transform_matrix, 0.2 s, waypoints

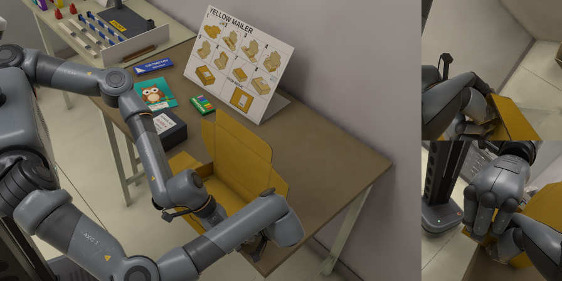R 541 -331 844, -1 8 -100, -27 96 8, 4, tips 18 40 121, 25 59 124, 6 61 123, -14 63 120. L 494 -344 867, 37 8 -93, -22 97 -1, 8, tips 17 -32 124, 24 -57 126, 6 -56 125, -13 -40 67. Base. Camera 231 -826 1833, 28 64 -72, 92 -40 0
right matrix: -0.963 -0.268 -0.013 0.541 -0.268 0.960 0.084 -0.331 -0.010 0.084 -0.996 0.844; gripper: 0.004; thumb: 0.018 0.040 0.121; index: 0.025 0.059 0.124; middle: 0.006 0.061 0.123; ring: -0.014 0.063 0.120
left matrix: -0.903 -0.223 0.367 0.494 -0.210 0.975 0.077 -0.344 -0.375 -0.008 -0.927 0.867; gripper: 0.008; thumb: 0.017 -0.032 0.124; index: 0.024 -0.057 0.126; middle: 0.006 -0.056 0.125; ring: -0.013 -0.040 0.067
base: 0.000 0.000 0.000

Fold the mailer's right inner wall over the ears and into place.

right matrix: -0.964 -0.264 -0.021 0.540 -0.265 0.960 0.094 -0.331 -0.004 0.096 -0.995 0.842; gripper: 0.000; thumb: 0.021 0.064 0.110; index: 0.024 0.041 0.116; middle: 0.006 0.054 0.121; ring: -0.014 0.061 0.119
left matrix: -0.900 -0.238 0.365 0.495 -0.223 0.971 0.084 -0.344 -0.374 -0.006 -0.927 0.867; gripper: 0.000; thumb: 0.018 -0.046 0.119; index: 0.023 -0.048 0.122; middle: 0.006 -0.048 0.121; ring: -0.013 -0.040 0.064
